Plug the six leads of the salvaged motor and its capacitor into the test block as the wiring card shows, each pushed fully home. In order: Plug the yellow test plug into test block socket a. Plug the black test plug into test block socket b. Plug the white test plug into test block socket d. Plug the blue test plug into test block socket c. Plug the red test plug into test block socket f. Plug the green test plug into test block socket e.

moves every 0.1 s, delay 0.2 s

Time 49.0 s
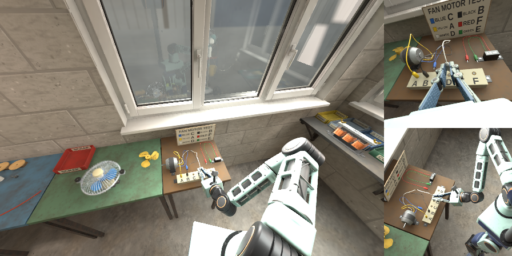C544 R511686348467548581592497539012e596595317

R498506498504499502500e502519495
R498506498503499502500
R500505499
R500505500
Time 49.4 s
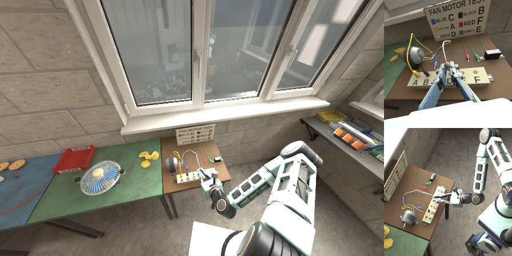C544 R510688347466544583592498539012e597600316

R500505500
R500504500
R500504500
R500504500
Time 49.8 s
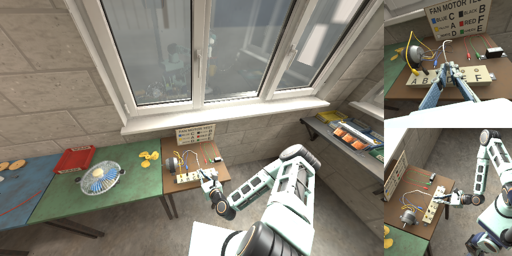C544 R510690347465543583592498540012e597603315

R500503500499500499500
hold
hold
R500505499499500500500
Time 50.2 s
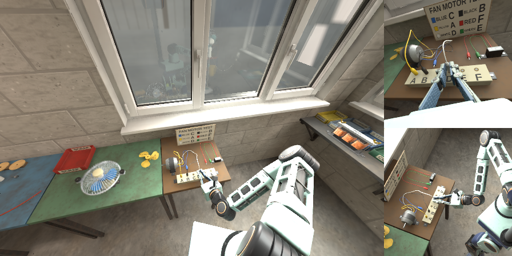C544 R510691347465543583592498540012e597604315

R500507499
R500508499498500500500
R500508499
R501509499498500499500
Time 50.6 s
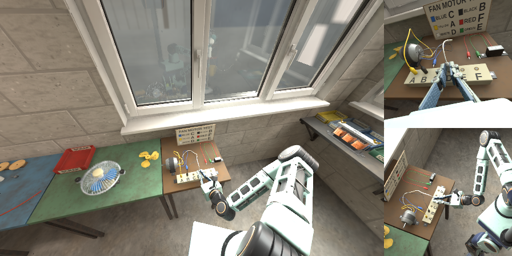C544 R510692347465543583592498539012e597605315

R501511499497500499500
R501512499
R500510499
R500509499497500498500
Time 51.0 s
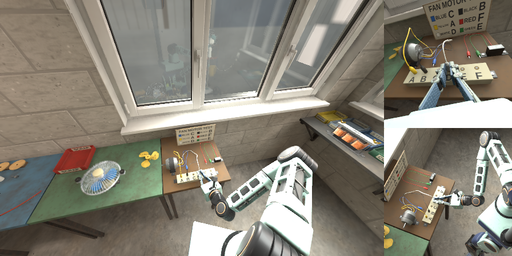C544 R510694348465543583592498539012e596606316

hold
hold
R500504500498500499500
R500500500499500500500
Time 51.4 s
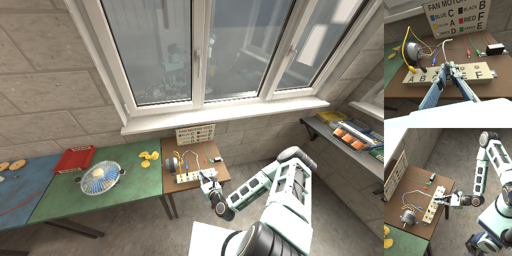C544 R510694348465543583592498539012e596606316

R500499500
R500499500500500500500
hold
hold
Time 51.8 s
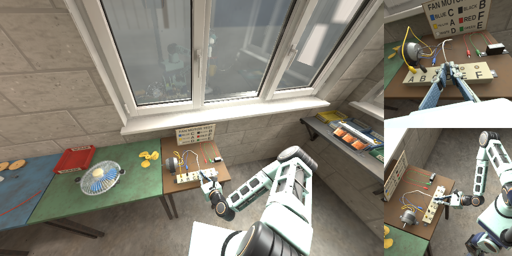C544 R510694347465543583592498539012e596606315

R500499500501500500511
hold
hold
hold
hold
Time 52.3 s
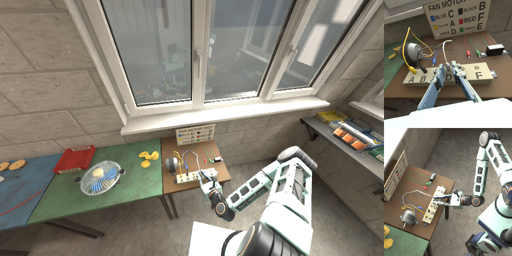C544 R510693347465543584592498539023e596606315

hold
R501491490
R499483481499500500500
R486485486498500499500
R472491498496500499500
R475495506490501497500e487493512
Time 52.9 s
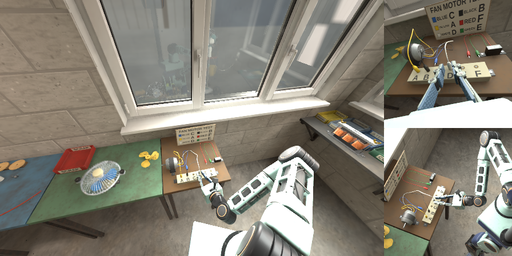C544 R510690343465543583592498539023e597605315

R487496508485502495500e492475510
R494496509483501495500e492461509
R495497510483501495500
R496498510483502495500
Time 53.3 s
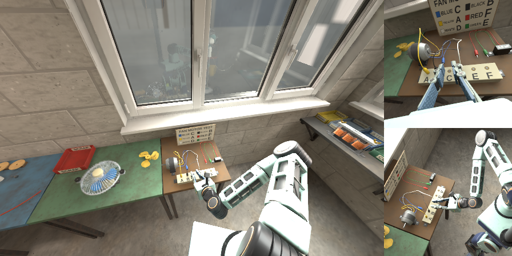C544 R501687344469556577593499538023e592601320

R496499509482502495500
R495500509482501495500
R495500509483501495500
R495501509483502495500e474461504
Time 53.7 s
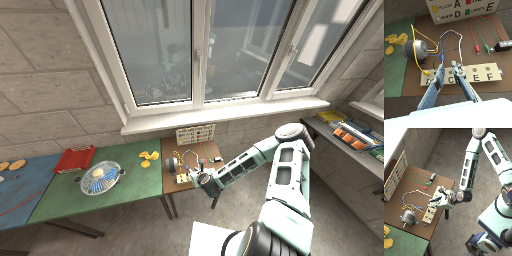C544 R499686348476576560593501536023e586581324

R494502509482502494500e468465505
R494503508482502494500e466470505
R493503507482502495500e467477505
R493504507483502495500
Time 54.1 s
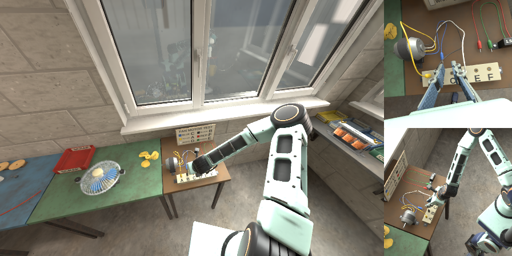C544 R497686352484591539594502534023e574564326

R493504507483502495500
R494505506482502495500
R493506505482502495500
R493507504482501495500
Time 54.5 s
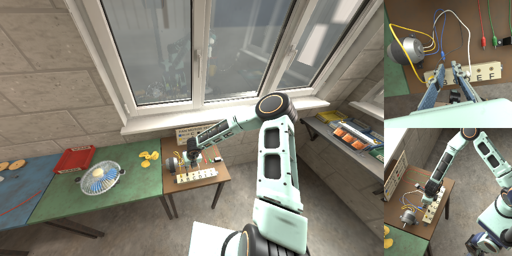C544 R494688356493599515595502531023e562558329

R493507505483501495500
R494507506483502495500
R494507506483502495500
R494507506484501495500
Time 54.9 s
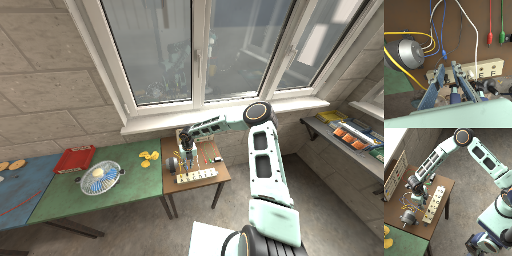C544 R491690359501599488596502528023e556571334

R495507506486501495500
R497507506490501496500
R499507505493501497500
R500505503
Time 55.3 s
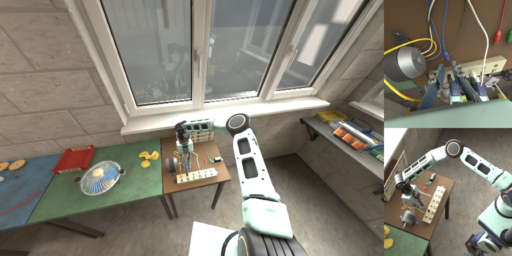C544 R488693361508593464597501525023e544586338

R500502501499500500500
R500500501
hold
R500501501
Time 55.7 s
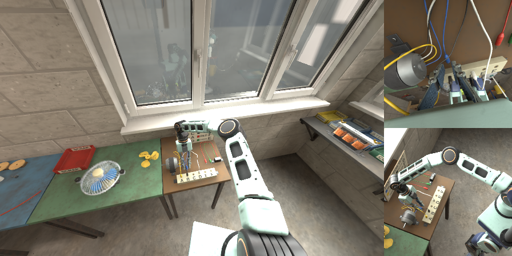C544 R488695363510590458597501525023e539592339

R501503501501499500500
R502505502502498499500
R501507503
R499509505501499500500
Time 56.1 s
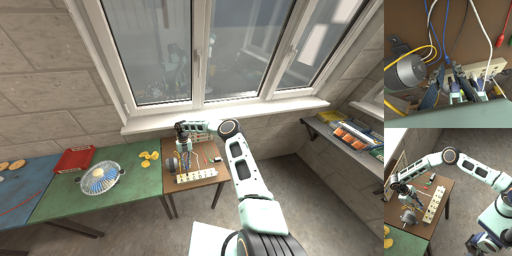C544 R488696363511590459597500526023e538592339

R499509507
R499506507501500500500
R499503504
hold
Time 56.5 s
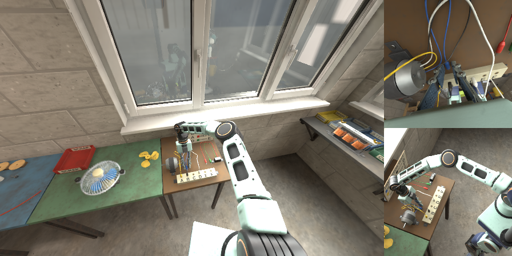C544 R488700365512591460596500527023e536595339

hold
R500501500500500500477
hold
hold
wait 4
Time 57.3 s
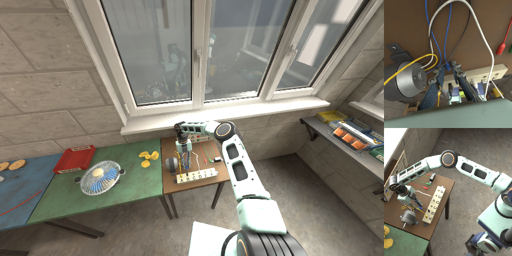C544 R488700366512591460596500527023e535595339

R500500500
hold
hold
R500490500504500501500
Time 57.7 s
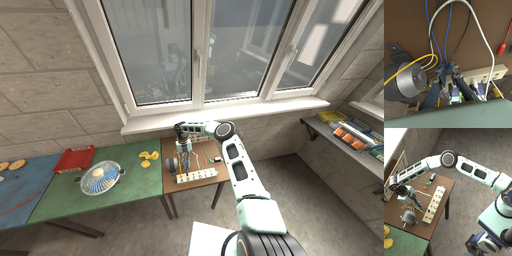C544 R488700366512591460596500527012e535596339

R501481499508499503500
R502476498513499504500
R502478497515499505500
R502480496516499505500
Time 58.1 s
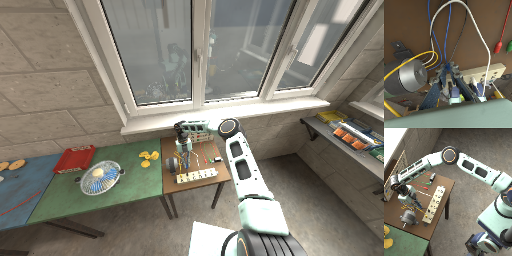C544 R488696366510593466596500528012e540589339

R504483496517499506500
R504485495517498506500
R504487495516498505500
R505489495516498505500
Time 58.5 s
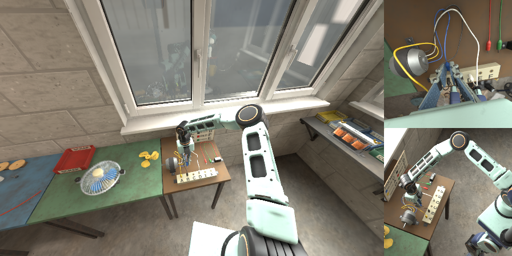C544 R489688365502600491596500529012e553570335

R506491495517499505500
R506493494517499505500
R506495493516498505500
R507497492516498505500
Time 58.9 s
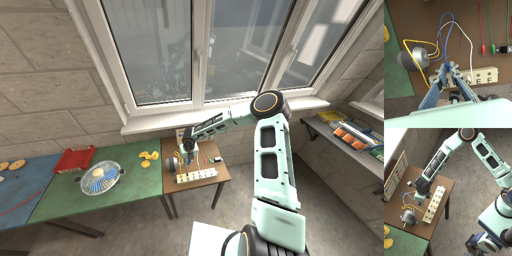C544 R491682362494598517595501532012e558555328

R507499492517499505500
R506500493517499506500
R505501493518498506500
R505502491518498506500
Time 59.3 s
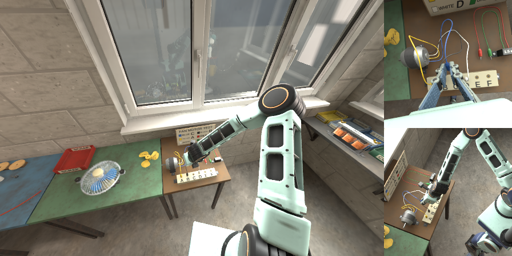C544 R494681358486591540594500534012e562551325

R506503490518498506500e529549503
R506504489518498505500
R506506488518498505500
R505507487517499505500
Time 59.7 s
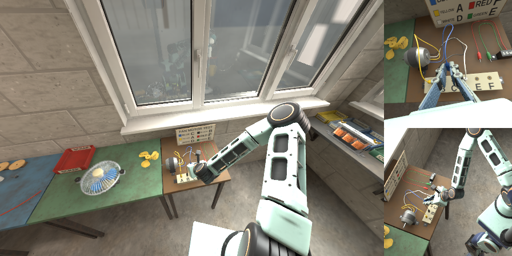C544 R497682354476576561593500537012e576568327

R505507487515499505500
R504506489513499504500
R503505491510499503500e503533497
R501503495e502519497
